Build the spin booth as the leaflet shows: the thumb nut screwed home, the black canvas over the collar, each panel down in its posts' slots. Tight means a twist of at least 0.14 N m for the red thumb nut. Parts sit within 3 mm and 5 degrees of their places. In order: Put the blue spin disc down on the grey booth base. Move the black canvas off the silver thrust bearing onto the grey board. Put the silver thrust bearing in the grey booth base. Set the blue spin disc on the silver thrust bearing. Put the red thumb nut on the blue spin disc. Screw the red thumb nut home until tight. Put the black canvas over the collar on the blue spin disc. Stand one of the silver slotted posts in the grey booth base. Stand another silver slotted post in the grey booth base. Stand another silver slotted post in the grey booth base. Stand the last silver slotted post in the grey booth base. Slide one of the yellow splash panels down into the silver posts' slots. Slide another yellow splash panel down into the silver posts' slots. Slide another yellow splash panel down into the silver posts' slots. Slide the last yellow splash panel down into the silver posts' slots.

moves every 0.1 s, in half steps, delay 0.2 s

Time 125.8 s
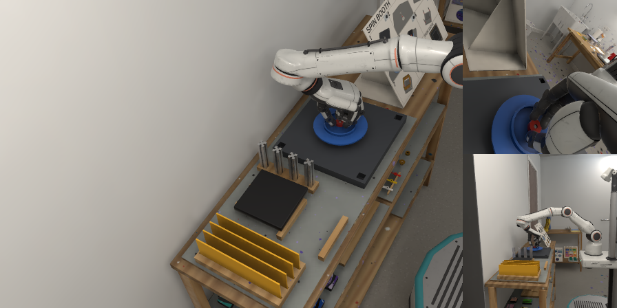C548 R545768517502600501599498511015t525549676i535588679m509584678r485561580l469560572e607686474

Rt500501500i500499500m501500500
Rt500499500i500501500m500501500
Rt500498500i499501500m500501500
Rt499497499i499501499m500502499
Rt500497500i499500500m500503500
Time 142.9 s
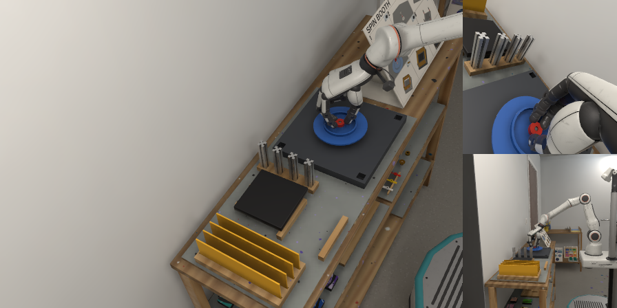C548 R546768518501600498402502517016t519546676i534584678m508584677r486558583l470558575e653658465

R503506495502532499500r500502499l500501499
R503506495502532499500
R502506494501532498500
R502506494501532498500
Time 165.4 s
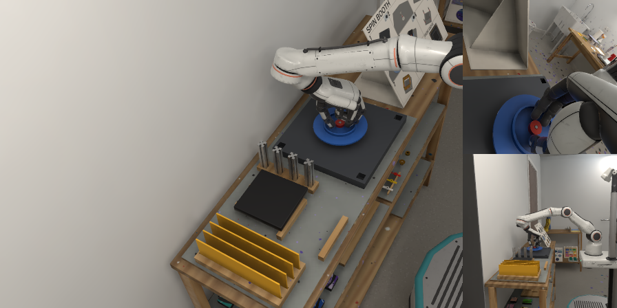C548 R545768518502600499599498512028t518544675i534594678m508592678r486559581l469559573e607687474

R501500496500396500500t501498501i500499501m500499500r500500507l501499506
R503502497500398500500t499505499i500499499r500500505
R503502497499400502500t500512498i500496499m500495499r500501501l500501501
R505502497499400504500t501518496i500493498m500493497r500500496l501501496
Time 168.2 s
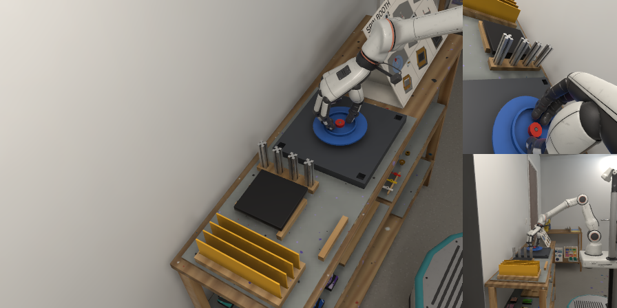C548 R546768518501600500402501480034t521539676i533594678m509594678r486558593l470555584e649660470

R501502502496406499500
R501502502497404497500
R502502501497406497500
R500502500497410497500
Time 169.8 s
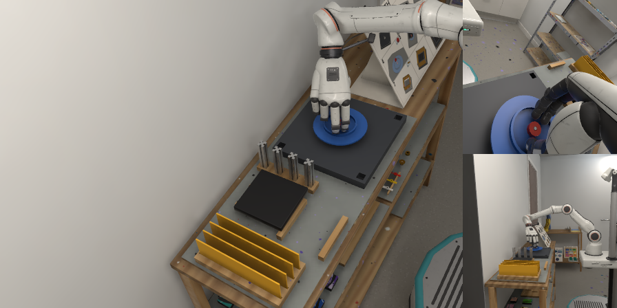C548 R545768518501600499489499401036t521538677i533594678m509595678r486557594l470555585e622681490

R506520500500574500500
R506520500499594502500
R506520500499600502500t502502500i501501500m500500501
R507520498501600502500m500501501
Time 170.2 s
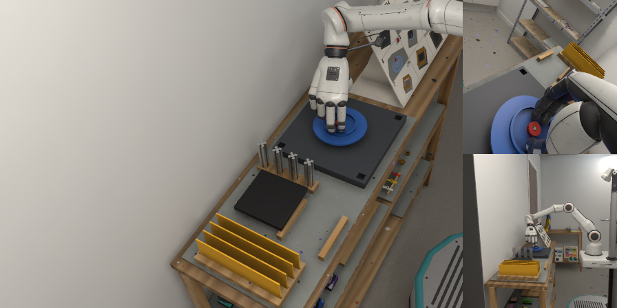C548 R545768518502600500462501407035t520537677i533594678m509594677r486557594l470555585e628675488

R509520498502598501500
R509520496501588502500t503503500i500502501
R507520496501574502500t503503500i500502501
R505520495502566501500t503504500i500503501
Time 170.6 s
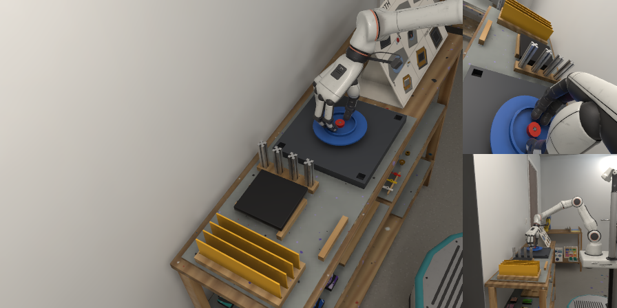C548 R545768519503600499410502457035t520537677i534593677m509594677r486557594l470555585e643663476

R503520495502556501500m500502501
R504520493502542501500t504503500
R503520495500536500500t504503500
R503520495500534500500
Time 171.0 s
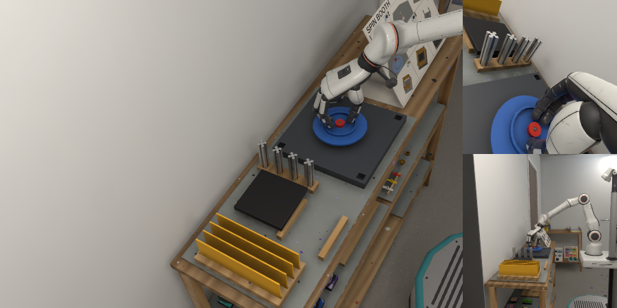C548 R546768519501600499400501506034t520538677i534594678m509594678r486557594l470555585e652658466

R502520494501534498500
R502520492501534498500
R502520492500532500500i500503501
R502520492500532500500
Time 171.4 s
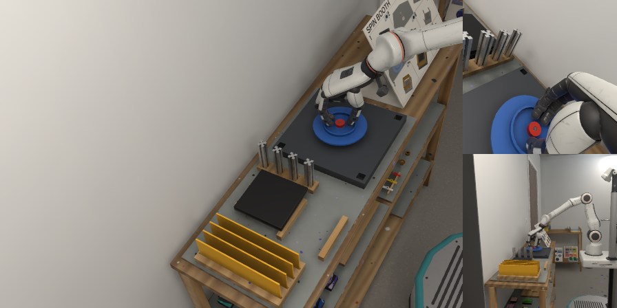C548 R546768519501600499405502532034t521539677i534594678m509594678r486557594l470555585e655657462

R500520492501532498500t504502500
R500520494501530498500m501502501
R500520494501530498500t505501500
R502520494501532498500
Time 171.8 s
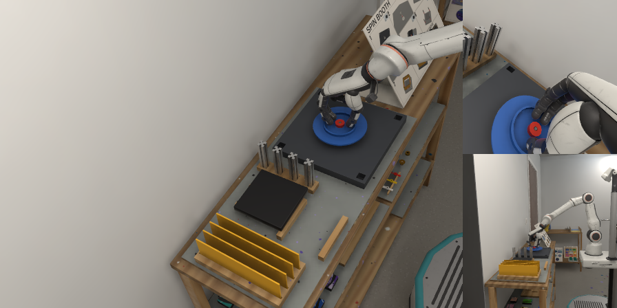C548 R546768518501600499416501554034t520539677i533595678m509595678r486557594l470555585e656657460

R499520496500524500500t506501500i501502501
hold
R501520496
Ri501503501m500502502
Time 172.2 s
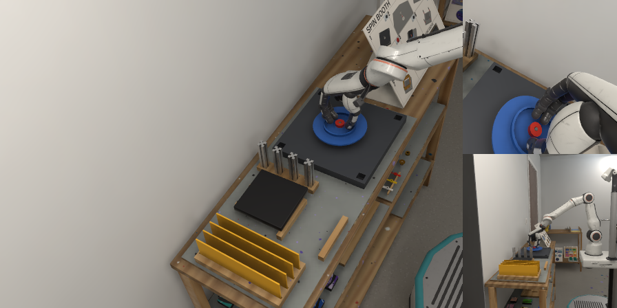C548 R546768518501600500429501570034t520539676i533595678m509595678r486557594l470555585e656657459

R501520496499502498500t507501501
R502520494499516498500
R502522494499536498500t507500500i501502500m500502501
R500522494499548498500
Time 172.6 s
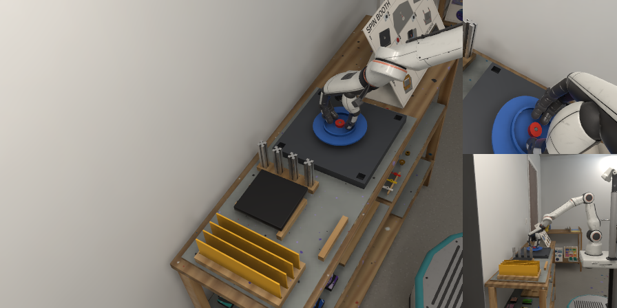C548 R546768518501600500431501572034t521539677i534595678m509594678r486557594l470555585e656657459

R499522496501550498500
R499520496501530498500
Rt502499501
R502520499t502498501
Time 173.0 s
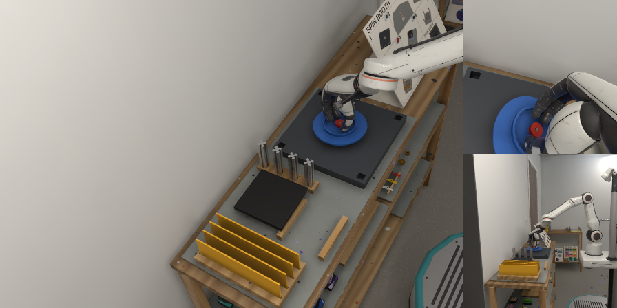C548 R545768518501600500457500590034t525540676i534595678m509596678r486557594l470555585e652657459

Rt501498501m500500501
R502520499498510499500t500497501
R503520497498544499500t499497500i500501500
R503522497499568498500
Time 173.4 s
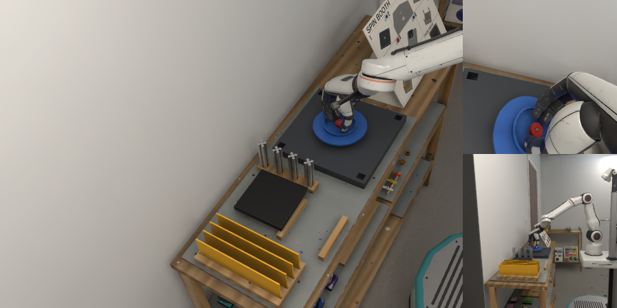C548 R545768518501600500459500591034t525540677i534595678m509595678r486557594l470555585e651658459

R501522496499548498500t499497500
R503520497499518498500t499497501i500500501
Rt499497501
hold
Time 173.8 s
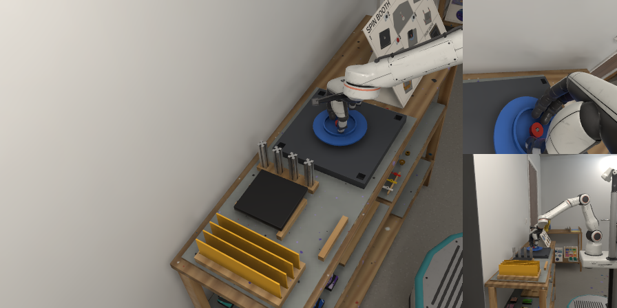C548 R545768518500600500491500600035t523539676i534595678m509595678r486557594l470555585e643660459

R505522497499508498500
R505522497499542498500
R505522497497568497500t500496501i499500500m500499500
R503522497497548497500
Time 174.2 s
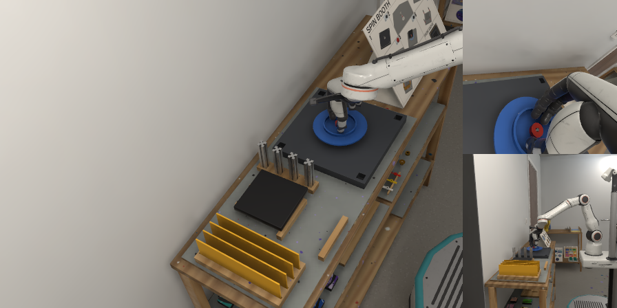C548 R545768518500600500498500600035t522539676i534595679m509595678r486557594l470555585e642660460

Rt500496501
R505522495499504498500
hold
Ri500500499
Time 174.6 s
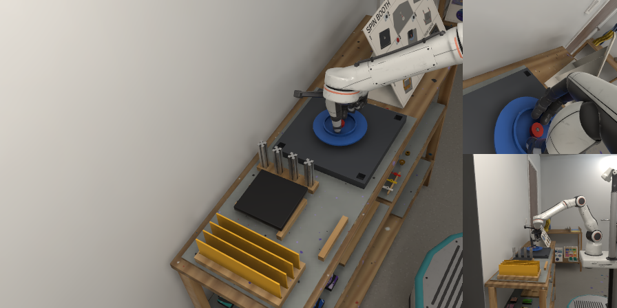C548 R545768518500600500526500597034t521539676i534595678m509595678r486557594l470555585e634664461

R505522497497510497500t501495501
R505522497497544497500m499500500
R503520497499568498500t500494501
R501520496499548498500
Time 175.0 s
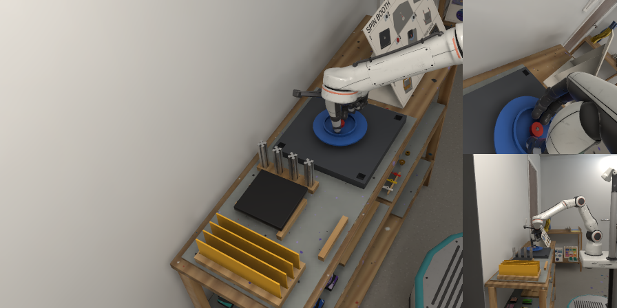C548 R545768518501600500532500595033t521539676i534595677m509594678r486557594l470555585e633664461

R502520499499518498500t501494501m500501501
Rt501493501i500500501
R503520497
R503520497499510498500m501502501
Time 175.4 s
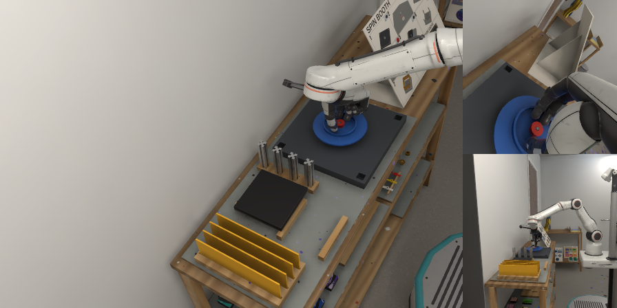C548 R545768518501600500557500582034t521539676i534594677m508594677r486557594l470555585e624669463

R502520499499544498500t502494502
R502520499499568498500
R501520498499548498500m500502501
Rm500502501
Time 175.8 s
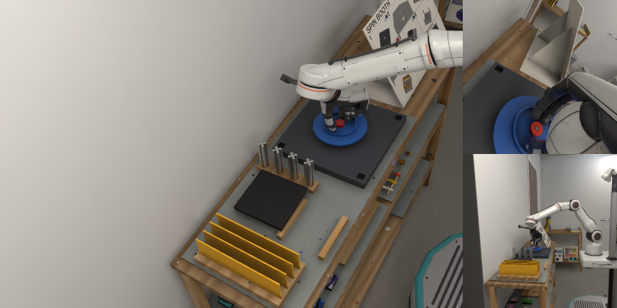C548 R545768518500600500573500568035t521538677i534594678m509594678r486557594l470555585e621672465

hold
hold
R502522499499540498500i499501501
R502522499499572498500m500502501
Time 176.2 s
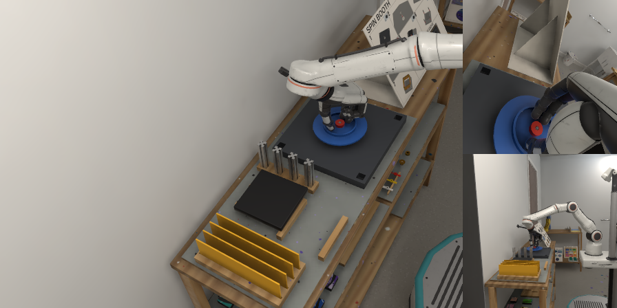C548 R545768518501600500582500557034t521539677i534594678m509595678r486557594l470555585e616676467

R500522500499554498500t502494501
R502522501499520498500
Ri500502500
R502522499
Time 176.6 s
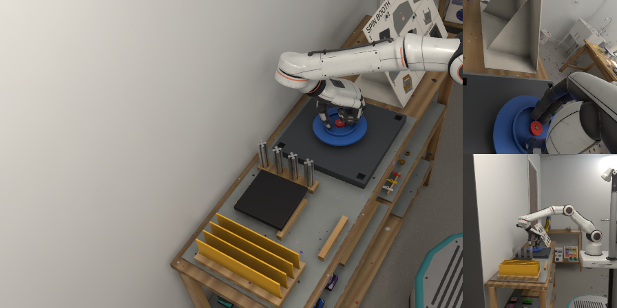C548 R545768518501600500597499526035t521538677i533594678m509595678r486557594l470555585e610683472

R502520499m500501500
R502514499t502495501
R502508499i501502501m500501501
Rt502496500
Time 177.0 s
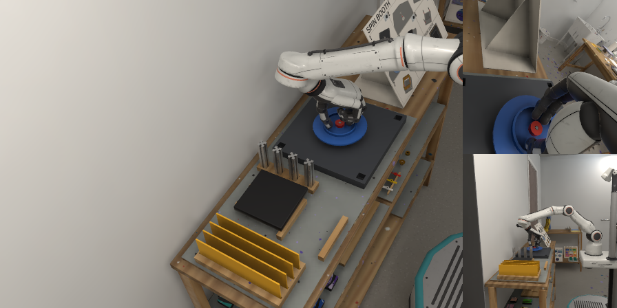C548 R545768518501600500597499526035t522538677i533594678m509595678r486557594l470555585e610683472

Rt501496500m500500501
hold
Rt500497500
Rt500498501
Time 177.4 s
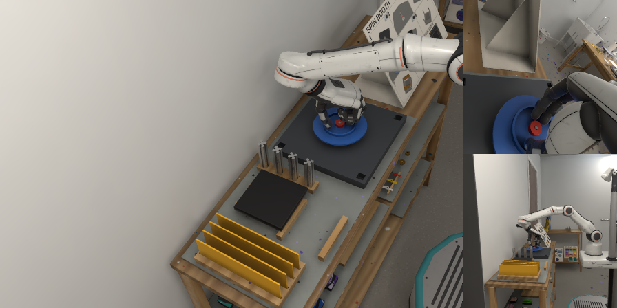C548 R545768518501600500597499526036t523537677i534594678m509595678r486557594l470555585e610683472

Rt499499501
R502508501500494500500t499501500i500499500m500498499l500500499
R502508499500458500500t499507498i500496499m500495498r500501497l500501497
R504506499498418499500t499509498i499495499r500500496l501500496
R505506497498402499500t499507499r500500496l501501496
R505504497499398502500i500498500r500500496l501501496
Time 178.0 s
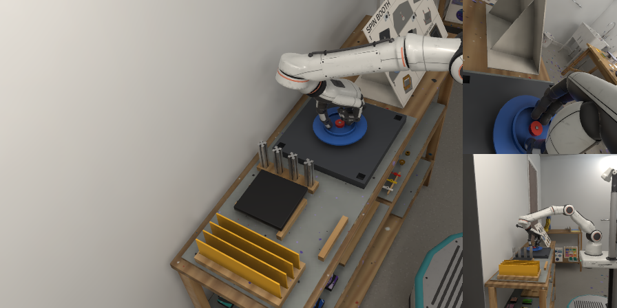C548 R545768518501600500592499538034t523538676i534593678m509593677r486557593l470556584e612681470

R505504497499398502500t499500500i501500500m500501500r500500496l501501496
R505504495499400502500t499498500i501502500r500501496l500501497
R505502497501402504500t499497501m500502501l500501497
R505502497501404504500i500503501r499502499l499500500
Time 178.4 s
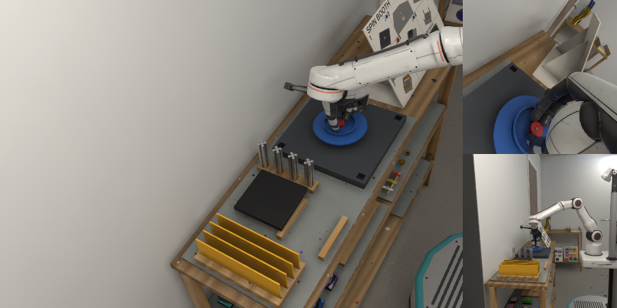C548 R545768518502600498541500591024t522544675i533589677m509590677r486557587l470557578e629667462

R505500497499412504500t500496501r499501502l500499502
R506500500499428504500r500500503l501499503
R506502502499438504500m500501500r500499504l501499503
R504502499499444504500l501499503
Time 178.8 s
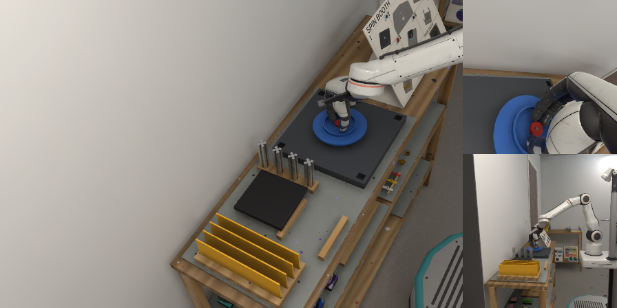C548 R545768518503600499471502596027t522543676i533591677m509592677r486558585l469557577e647659459

R504502499499450502500r500500503
R504500501499460502500i501502500l500500502
R502500501499466502500t499498500
R501500502499468502500r500500501
